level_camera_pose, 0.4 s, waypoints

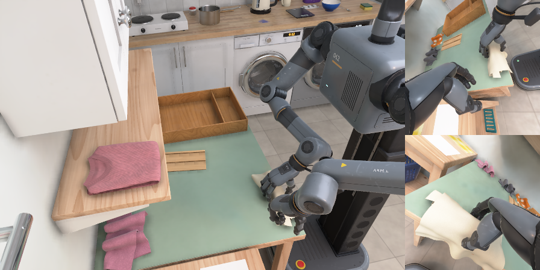R 241 857 666, 0 100 0, -98 0 -18, 56, tips 17 11 124, 27 84 125, 6 83 124, -16 80 121. L 215 737 465, 12 98 -17, 57 -21 -80, 43, tips 17 -17 124, 26 -77 125, 6 -76 125, -13 -40 67. Base. Camera 1699, -3 64 77, 100 5 0
R560714416500600500402500482056t500500500i500500500m500500500r500500500 L554684366512598483557479420043t500500500i500500500m500500500r500500500 B500500500

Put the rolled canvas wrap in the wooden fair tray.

R559714416500600500402500482025t500516498i499488499m500492499r501493500
